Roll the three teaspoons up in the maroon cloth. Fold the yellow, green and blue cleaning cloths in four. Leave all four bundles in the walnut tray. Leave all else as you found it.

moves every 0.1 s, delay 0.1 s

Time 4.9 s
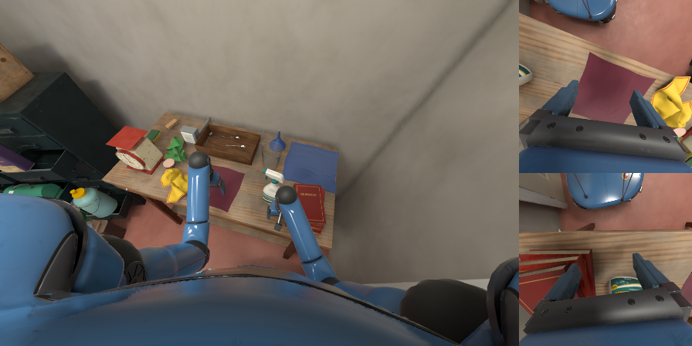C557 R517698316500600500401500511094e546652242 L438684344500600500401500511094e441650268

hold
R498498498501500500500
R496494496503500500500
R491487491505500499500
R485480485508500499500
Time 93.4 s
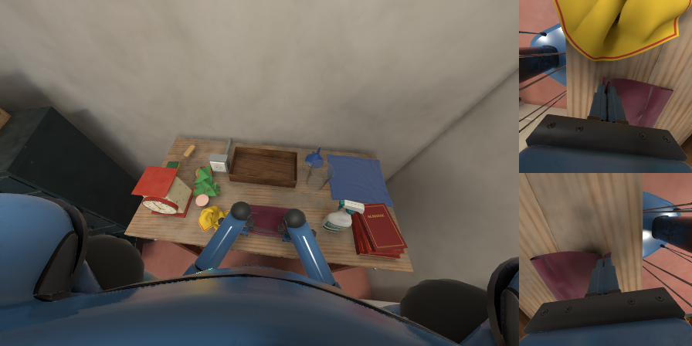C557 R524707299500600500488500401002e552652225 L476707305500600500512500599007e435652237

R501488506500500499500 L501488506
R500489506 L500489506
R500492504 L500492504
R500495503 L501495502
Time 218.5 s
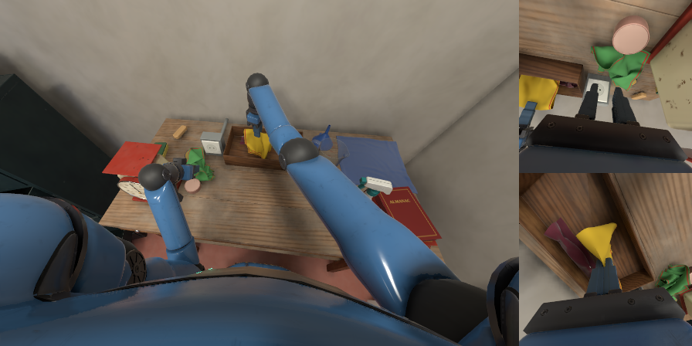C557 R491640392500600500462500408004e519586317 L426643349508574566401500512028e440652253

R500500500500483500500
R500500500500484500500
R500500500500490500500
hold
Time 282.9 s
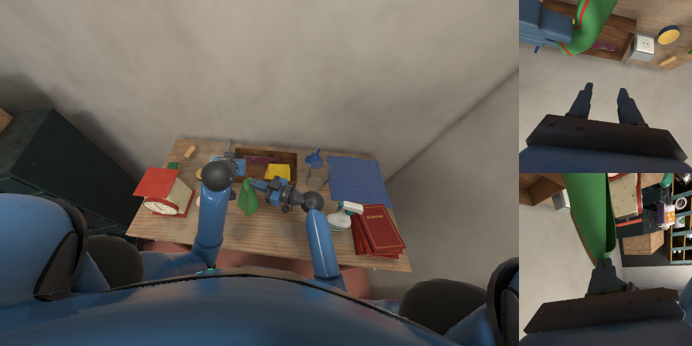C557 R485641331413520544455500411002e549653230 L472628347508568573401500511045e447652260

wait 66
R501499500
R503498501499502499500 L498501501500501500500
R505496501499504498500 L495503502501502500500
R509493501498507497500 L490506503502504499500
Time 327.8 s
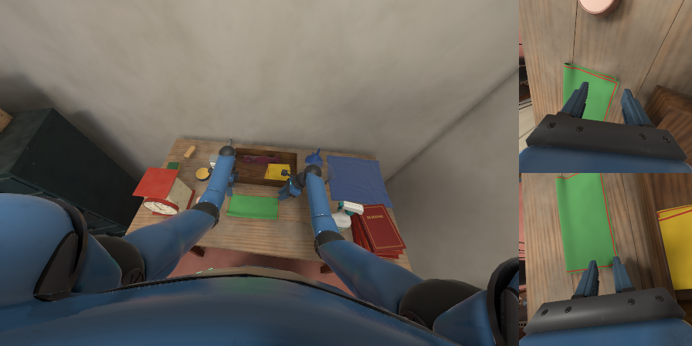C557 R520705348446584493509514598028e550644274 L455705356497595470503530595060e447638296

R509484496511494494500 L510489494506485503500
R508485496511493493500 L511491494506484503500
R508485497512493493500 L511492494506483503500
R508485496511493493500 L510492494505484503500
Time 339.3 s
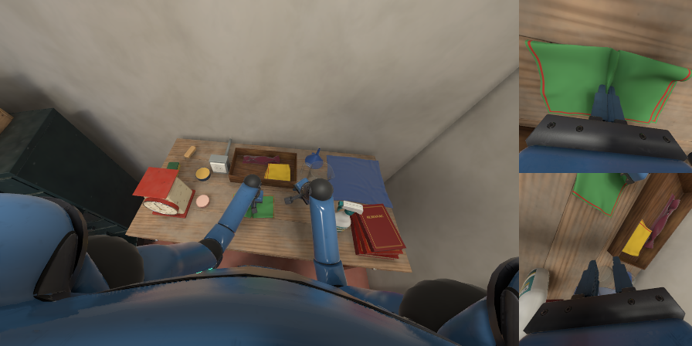C557 R536674338491590543444460573028e548653239 L485717341500600500400500509004e451650269

hold
L498503498500500500497
L499500498
L499495499499500499500
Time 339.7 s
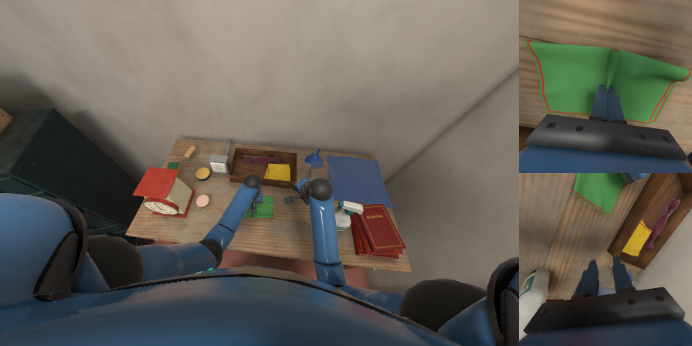C557 R536674338491590543444460573028e548653239 L485717340500600500400500509003e451650268

R500500500501500499500 L499486500499500497504
R500499500502500498500 L499477500499500496500
R500499500502499499500 L500474500499500495500
R500500500502499499500 L500474500499500495500
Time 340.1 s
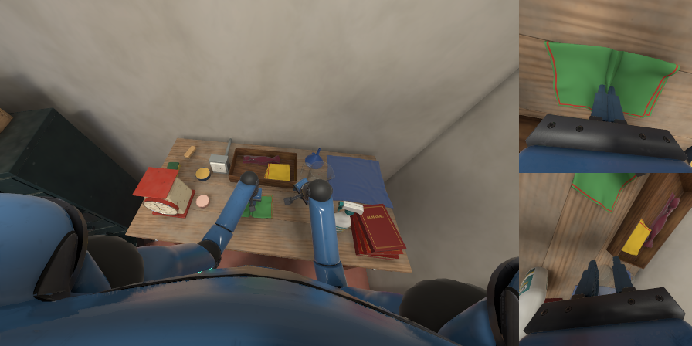C557 R537673338493589545443459571028e548653238 L485709340506600499401506509004e450650267

R500501500502500499500 L499475501499500494500
R500500500502500499500 L499476503499501493500
R501500501502500499500 L498476505499501492500
R500500501502500499500 L498475506499500490500
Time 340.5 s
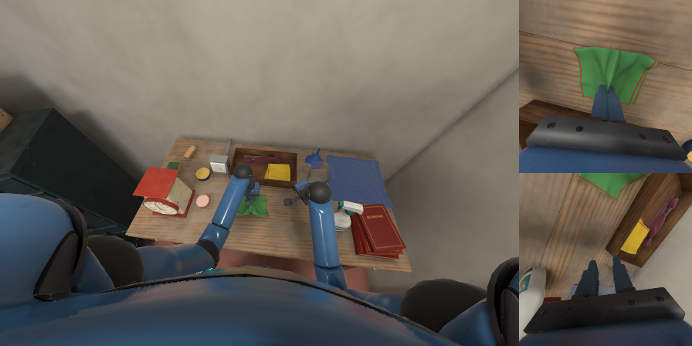C557 R537674338494588548442458570028e548653236 L484698341516599498402516510004e449650268

R500500500502500499500 L498475506499500489500
R500499500502500499500 L497476506499501490500
R500500500502500499500 L497477508499501490500
R500500500501499499500 L497478510499501491500
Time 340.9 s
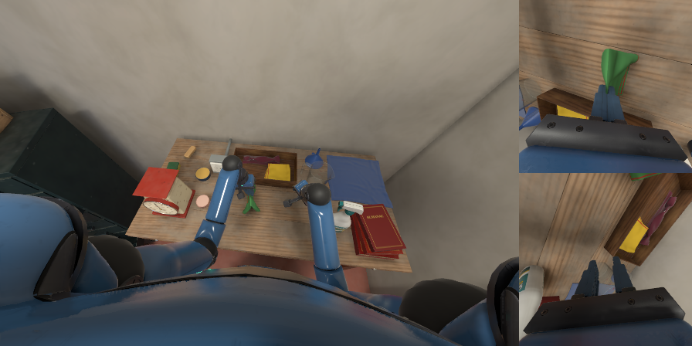C557 R537674338495586550442457569028e549653235 L483687344532595496406532511004e447649271

R501500500501499499500 L496481513499500492500
R501500501502500499500 L494483516499500493500
L493485518499500495500
R499499500501500499500 L494486520499500495500
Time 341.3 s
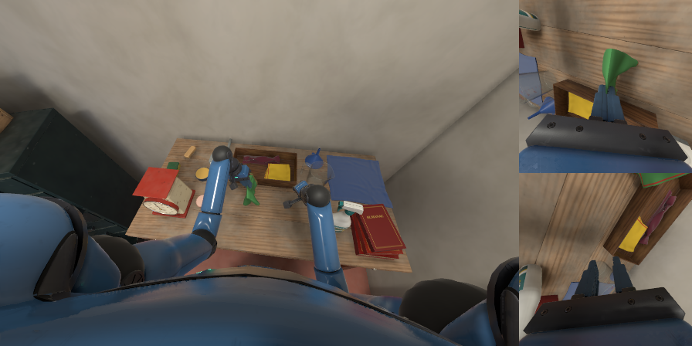C557 R537674338496585552441456568028e549653234 L481679351542591495410542510004e446647278

R500499500501500499500 L494486520499500495500
R500500500501500499500 L493486520500500495500
R500500500501500499500 L493486520500500495500
R500500500501500499500 L493486520500500496500
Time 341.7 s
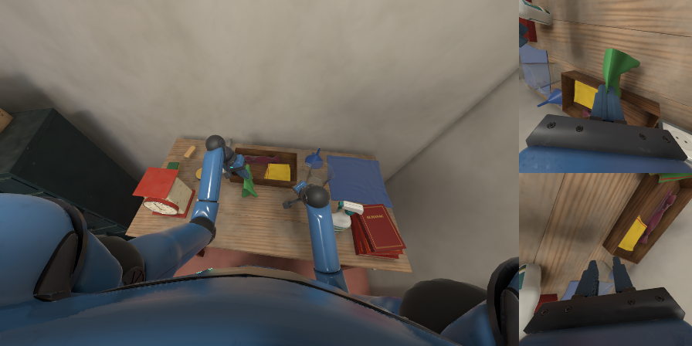C557 R537674338497585553440456567028e549653233 L478674359548588494413548510004e445644285

R500500500501500499500 L493487520500500497500
R500500500502500499500 L493490521
L493493523500500501500
R501500500501499499500 L493495524501500504500
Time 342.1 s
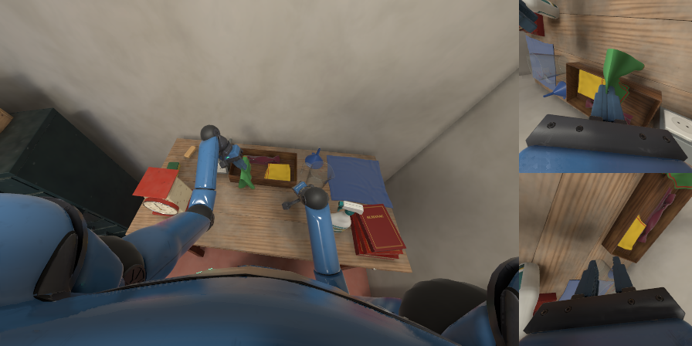C557 R537674338499583555439456566028e549653232 L475668370550586493415551510004e443638297

R501500500502499499500 L492497524501499506500
R500500500502500499500 L492498524501499508500
R500499500502500499500 L493498523501500508500
L493498522502500508500
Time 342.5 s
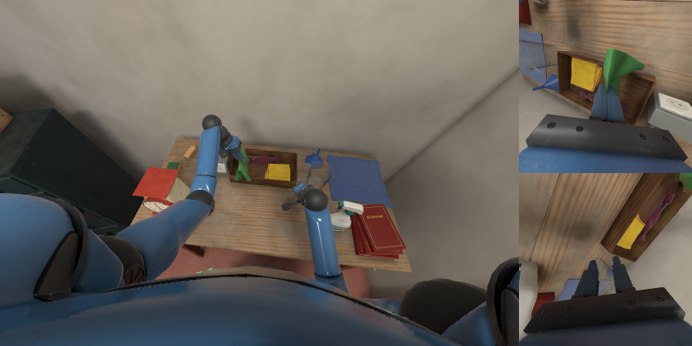C557 R537674338500582557438455564028e549653230 L471667381541591494410542510004e444631306

R500500500502500499500 L494499520502500510500
L495500518502500511500
R500500500502499499500 L495500516502500512500
R501500500502499498500 L495501515502500513500
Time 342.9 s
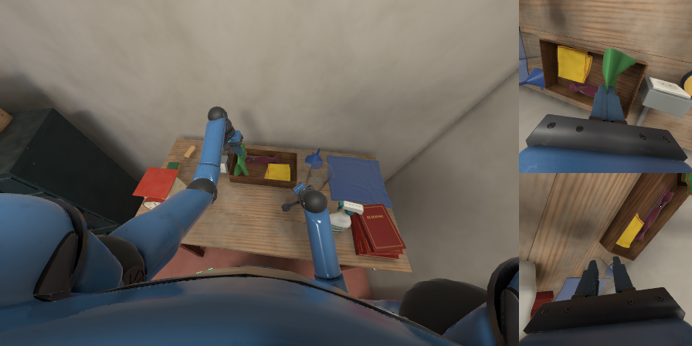C557 R537674339500580559437454563028e550653229 L468667389526597497404526511004e447625313

L497501513502500513500
R500500500502500499500 L497500513502500512500
L497500510501500509500
L498500506501500506500
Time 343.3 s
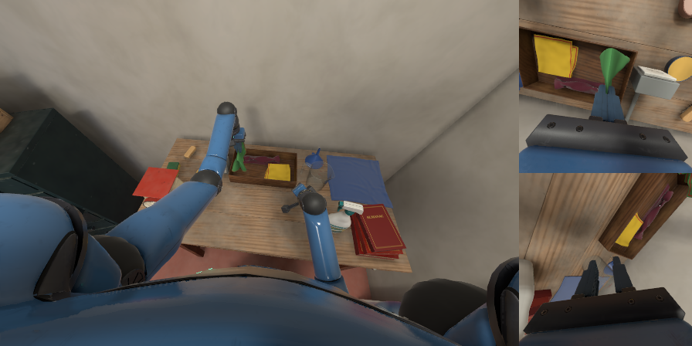C557 R537674339502579561436454561028e550652228 L467668395509600498401509511004e451619317

R500499500
hold
hold
hold
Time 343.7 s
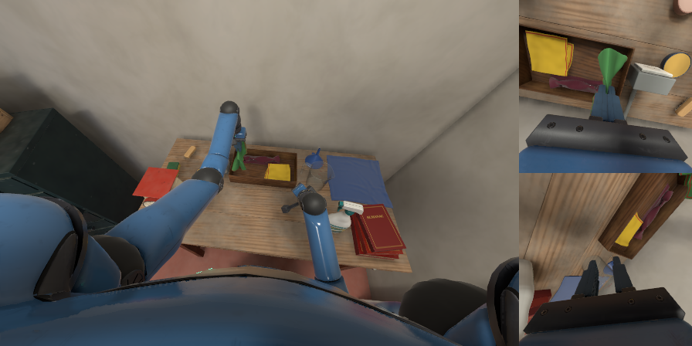C557 R537674339502579561436454561028e550652228 L467668395506600499401506512004e452619317

hold
hold
hold
hold
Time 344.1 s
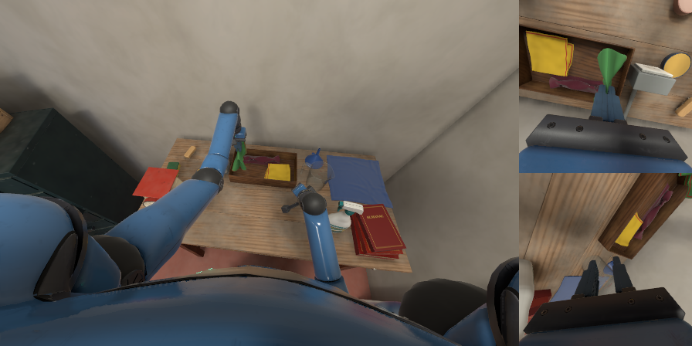C557 R537674339502579561436454561028e550652228 L467668395507600499401507512004e452619317

hold
hold
hold
hold
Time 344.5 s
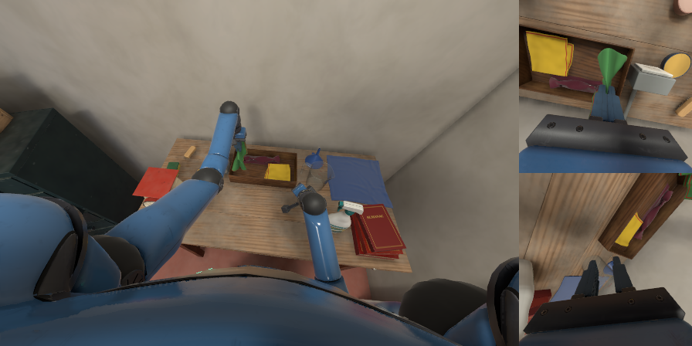C557 R537674339502579561436454561028e550652228 L467668395507600499401507512004e452619317

hold
hold
hold
L498502500
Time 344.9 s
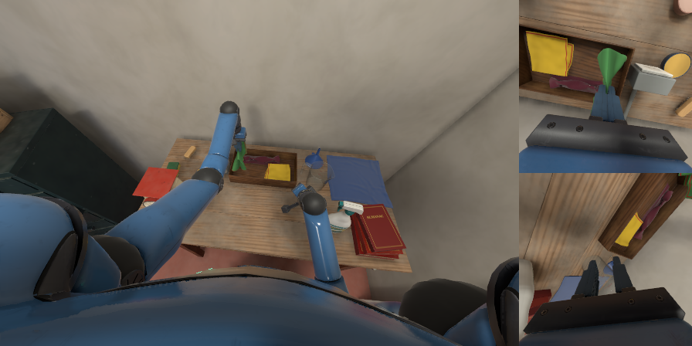C557 R537674339502579561436454561028e550652228 L467668395507600499401507512004e452619317

L497506500
L496511499500500501500
L495515499
L494517500
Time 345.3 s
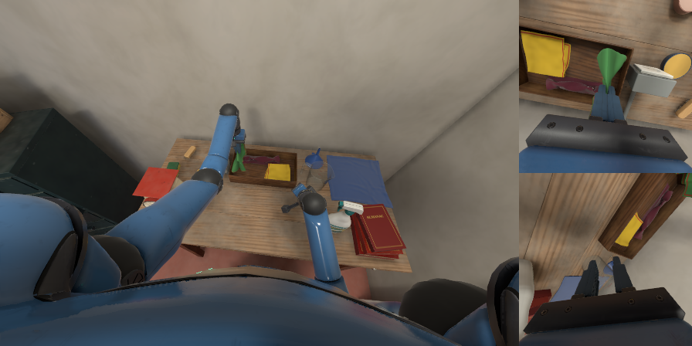C557 R537674339502579561436454561028e550652228 L465673395506600499401506512004e451620317

L495518501
L497518500
L497517500500500501500
L498513500
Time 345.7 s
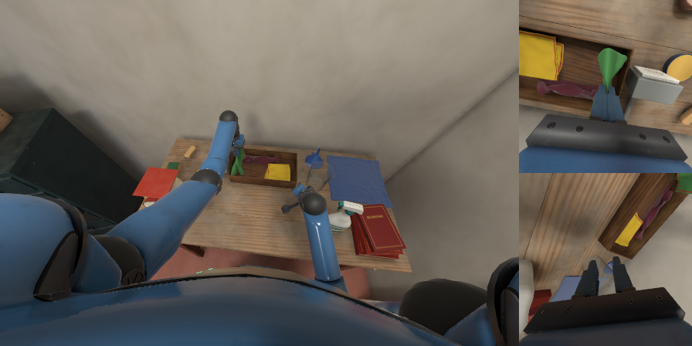C557 R537674339502579561436454561028e550652228 L464680395506600499401506512004e450620317

L499507500
hold
hold
L500500500
L500500500
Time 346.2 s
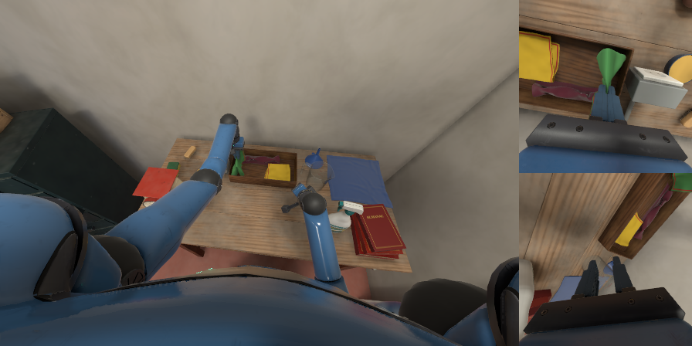C557 R537674339502579561436454561028e550652228 L463683395505600499401505512004e450620317

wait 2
L500499500
R500499500
Re500507502 Le500507500
Re499511504 L500499500e500512499
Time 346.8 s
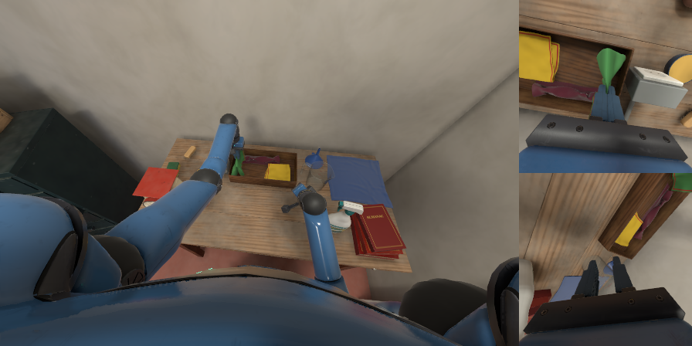C557 R537673339502579562436453561028e550652228 L463682396505600499401505512004e450620317

R500499500e499513505 Le500514500
Re499514506 Le500513500
Re499516507 Le500515501
Re499518508 Le500517501
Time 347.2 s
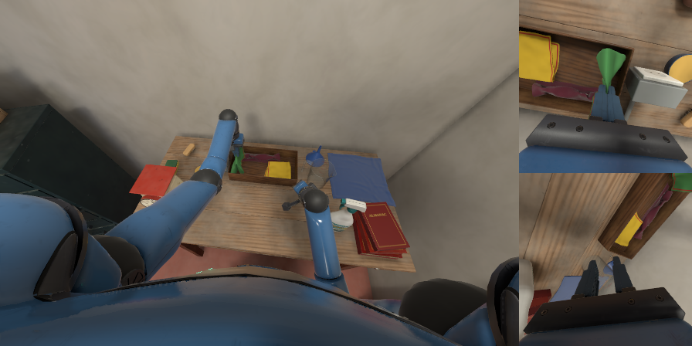C557 R537667339502579561436454561028e549652230 L463677395505600499401505512004e450619317

Re498519510 Le500518501
Re498520511 Le500517502
Re498520511 Le500517502
Re498520512 Le500517503
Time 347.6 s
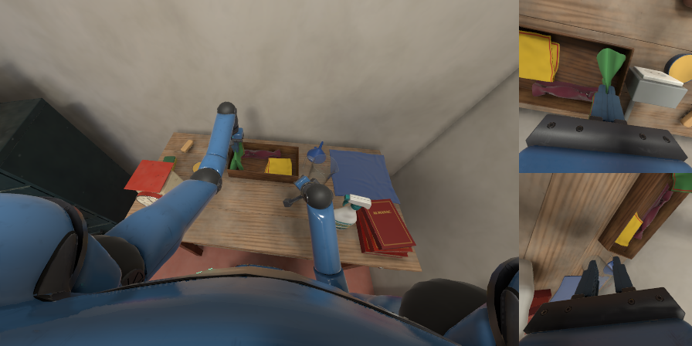C557 R537658339502579561436454561028e548653235 L463667395505600499401505512004e450619317

Re498520513 Le500516503
Re497519514 Le500516503
Re497519514 Le500515503
Re497518514 Le500514504
